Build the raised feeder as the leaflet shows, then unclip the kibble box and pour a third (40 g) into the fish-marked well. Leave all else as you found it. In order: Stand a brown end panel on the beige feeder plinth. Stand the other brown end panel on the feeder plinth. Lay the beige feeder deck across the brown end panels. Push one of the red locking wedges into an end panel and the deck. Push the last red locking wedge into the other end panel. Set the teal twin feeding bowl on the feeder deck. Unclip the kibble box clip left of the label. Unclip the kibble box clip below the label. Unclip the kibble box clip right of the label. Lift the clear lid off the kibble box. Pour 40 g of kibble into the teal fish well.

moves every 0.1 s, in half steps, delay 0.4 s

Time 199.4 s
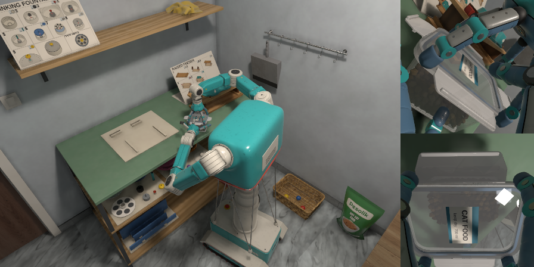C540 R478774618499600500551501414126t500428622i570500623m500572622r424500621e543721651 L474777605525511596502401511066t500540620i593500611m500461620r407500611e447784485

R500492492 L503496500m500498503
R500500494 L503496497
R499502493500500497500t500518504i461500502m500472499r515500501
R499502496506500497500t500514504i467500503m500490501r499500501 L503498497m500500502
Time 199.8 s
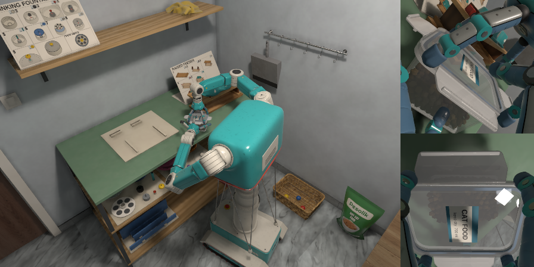C540 R478773619497600495551497414126t500427622i571500623m500571623r426500622e545722652 L475777607524512596503401512065t500540620i593500611m500462618r407500611e447783486

R499500496509500497500t500509503i475499504m501505501r488499500 L499496487
R500498494511502497500t500502501i484498503m501515500r481498498 L495496472
R502498493511502497500t500496499i495497501m501515499r482500497 L487498446
R501498496510500499500t500493497i499497500m501517498r485500496 L483498428m500501499
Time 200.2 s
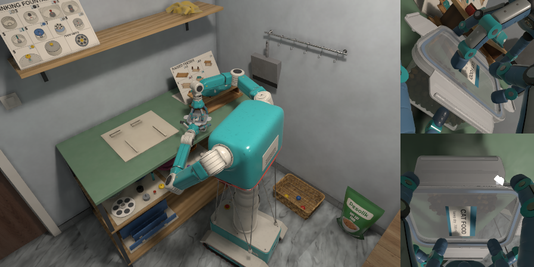C540 R478770618498600491551493415101t500429623i567500624m500543627r456500627e546721652 L474777606524512596503401511067t500540620i593500611m500460620r407500611e447783485

Rt500493497i504497499r488500496 L490498449
Rt500505501i494500498m500497497r501500499
Rt500507501i506500497m500507497r500500499 Lm500500499
hold
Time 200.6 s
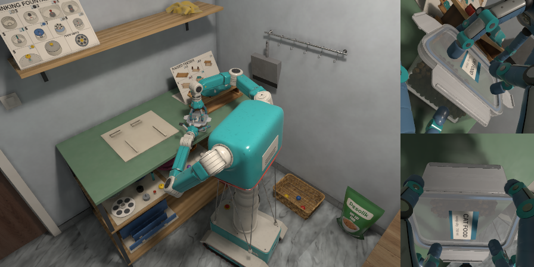C540 R478770618500600497551498414106t500432624i560500626m500551628r441500627e543720651 L473776599524511596502401511067t500540620i593500611m500459622r407500611e445784479

Rt500502500
hold
hold
hold
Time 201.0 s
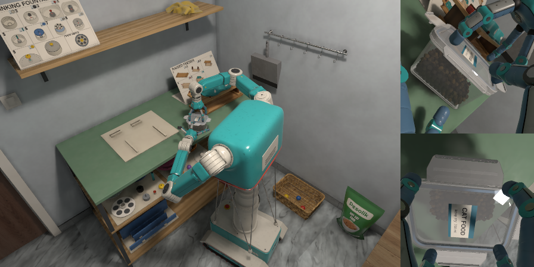C540 R478770618500600500551500414112t500432623i558500625m500557625r435500624e542719651 L471777593524511596502401510066t500540620i593500611m500461621r407500611e444784472

R501500499
R501504499
R501506499
R501506499 Li503500497
R501508499
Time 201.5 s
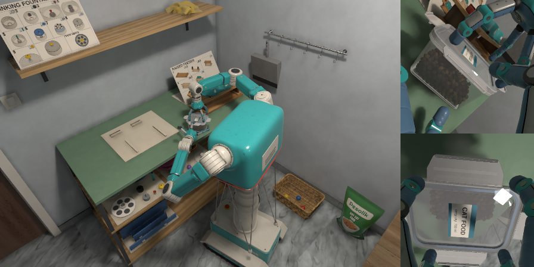C540 R478770617500600500551500414119t500434623i566500623m500566623r434500623e542719651 L471777593525511596502401510066t500540620i593500611m500460620r407500611e444784472

R501496499
hold
hold
hold
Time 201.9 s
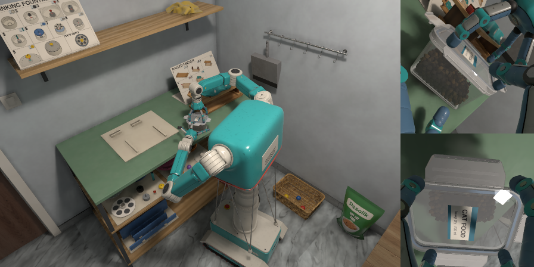C540 R478771617500600500551500414119t500434623i566500623m500566623r434500623e542720651 L471776593525511596502401510066t500540620i593500611m500460620r407500611e444784472

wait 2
R503516500t500497500i503500500m500503500r497500500 L504496510r497500497
R503530500t500490498i512500497m500511497r489500497 L507496521
R504526501t500482493i516500494m500517493r482500493 L512498536
R504518499t500483492m500518492r483500492 L511500543
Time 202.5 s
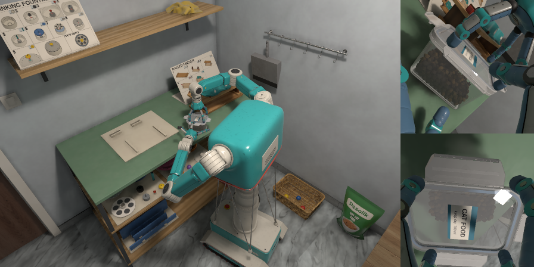C540 R478771617500600500551500414119t500434623i566500623m500566623r434500623e542720651 L471777593525511596502401510066t500540620i593500611m500460620r406500611e444784472

Rt500492496m500514493r487500493 L508498531
R506504500506500500500t500499500m500510495r492500495 L504496510501500501500
Rt500502501m500501499
Rt500512506i496500503m500495503r505500504
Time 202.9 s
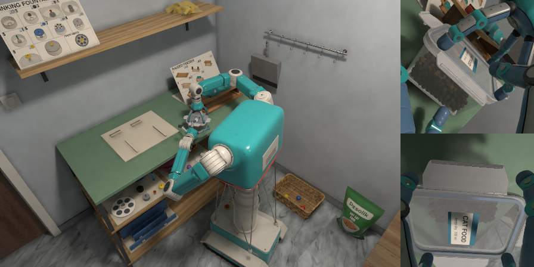C540 R478773617500600498551498414126t500424621i575500621m500575621r424500621e543721651 L473776598525511596502401510066t500540620i593500611m500460620r407500611e445784477

Rt500517506i488500506r509500505
Rt500512505i488500505m500490506r507500504
Rt500504501i488500503m500486507r512500506 L501498499
Rt500491497i495500502m500497502r503500502
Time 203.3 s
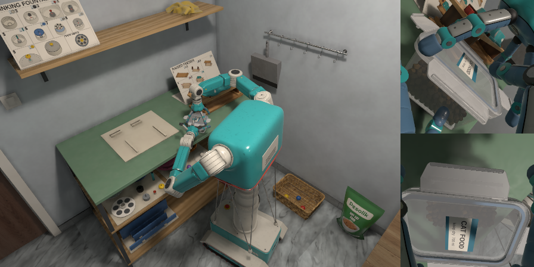C540 R478774618500600500551500414126t500416617i582500617m500589614r412500614e543722651 L473776602525510596503401510066t500540620i593500611m500460620r407500611e446785481

Rt500501500i485500504m500486505r516500506
Rt500514504i471500505m500474508r529500509
Rt500522505i461500502m500460508r541500508
Rt500520505m500461508r540500508
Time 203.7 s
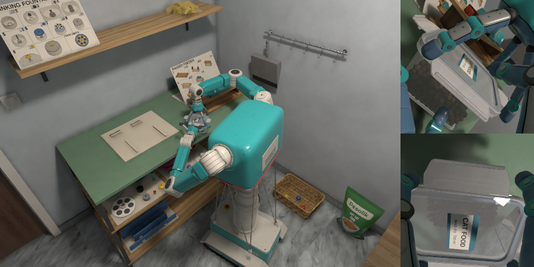C540 R478774618500600500551500414126t500428622i570500623m500582618r418500618e543721651 L473776602525510596503401510066t500540620i593500611m500460620r407500611e446785481

Rr541500507
Rm500461507
hold
Rm499461507
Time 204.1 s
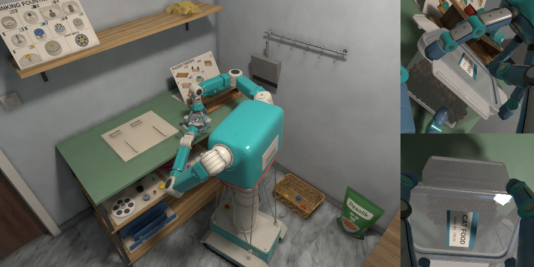C540 R478773618500600500551500414126t500428622i560500626m500578620r422500620e543721651 L474776602525510596503401510066t500540620i593500611m500460620r407500611e446785481

Rm499461507 L501498501
L504498513
Ri468501500m499461507r540501507 L507498524
Ri468501500m499461507r540501507 L508498526
Ri467501500m498461507r540501507 L508496523
R500500494493500498500i467501500m498461507r540501507 L507494521
